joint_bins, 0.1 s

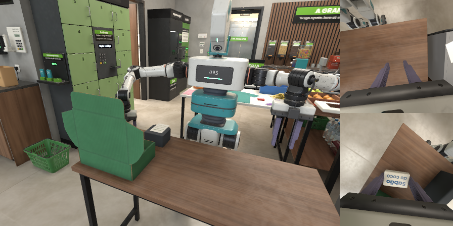R joints 67 76 -83 102 82 -76 -2, 405 -425 18, 0 1 -100, -47 88 1, 85. L joints 96 68 -86 106 95 -99 40, 427 352 192, 0 0 -100, -2 100 0, 50. Torso joints 402. Base. Camera 1186 205 558, -85 -38 -36, -42 91 2

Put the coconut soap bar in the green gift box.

128 128 128 128 127 127 128 161 128 128 128 128 128 128 128 100 128 128 128 128
